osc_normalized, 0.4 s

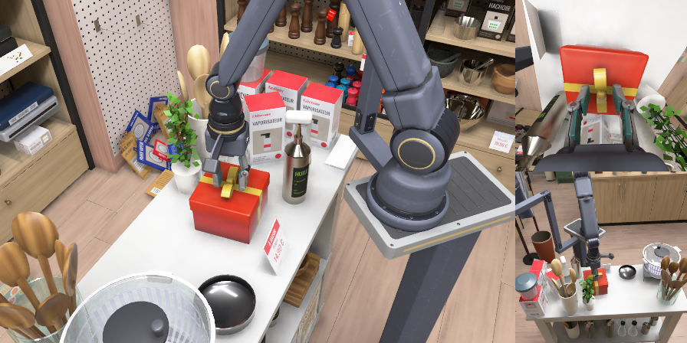R 351 -217 107, -1 0 -100, 85 -52 0, 38. Camera 532 431 761, -25 -68 -69, -94 34 0

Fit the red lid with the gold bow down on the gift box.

[-0.001, 0.000, 0.090, 0.000, 0.000, 0.000, 0.20]
